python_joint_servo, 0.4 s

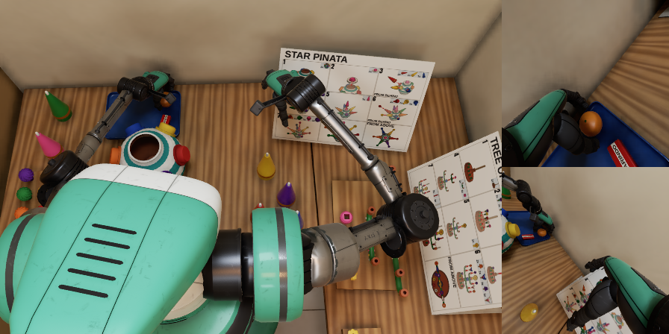R joints 36 64 -29 122 60 -74 23, 462 -233 303, 0 -1 -100, 94 34 0, 96, tips 15 -12 123, 23 106 124, 6 106 125, -10 40 66, -21 39 60. L joints 54 10 -55 38 44 -38 3, 649 104 39, 0 1 -100, -94 34 1, 64, tips 15 -7 125, 24 -86 125, 6 -86 125, -10 -40 66, -21 -39 60. Torso joints 346. Base. Camera -131 -160 1312, 38 0 -92, -2 -100 0
right.servo_j([0.625, 1.117, -0.503, 2.131, 1.055, -1.284, 0.409])
right.gripper.move(0.096)
right.move_thumb(0.015, -0.012, 0.123)
right.move_index(0.023, 0.106, 0.124)
right.move_middle(0.006, 0.106, 0.125)
right.move_ring(-0.010, 0.040, 0.066)
right.move_little(-0.021, 0.039, 0.060)
left.servo_j([0.935, 0.171, -0.959, 0.656, 0.775, -0.662, 0.058])
left.gripper.move(0.064)
left.move_thumb(0.015, -0.007, 0.125)
left.move_index(0.024, -0.086, 0.125)
left.move_middle(0.006, -0.086, 0.125)
left.move_ring(-0.010, -0.040, 0.066)
left.move_little(-0.021, -0.039, 0.060)
torso.move(0.346)
base.move(0.000, 0.000, 0.000)

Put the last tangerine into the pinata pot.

right.servo_j([0.626, 1.116, -0.504, 2.129, 1.055, -1.284, 0.408])
right.move_ring(-0.010, 0.041, 0.066)
left.servo_j([0.938, 0.144, -0.955, 0.594, 0.787, -0.627, 0.026])
left.gripper.move(0.049)
left.move_thumb(0.015, -0.014, 0.125)
left.move_index(0.024, -0.077, 0.125)
left.move_middle(0.006, -0.077, 0.125)
left.move_ring(-0.010, -0.040, 0.065)
left.move_little(-0.021, -0.039, 0.059)
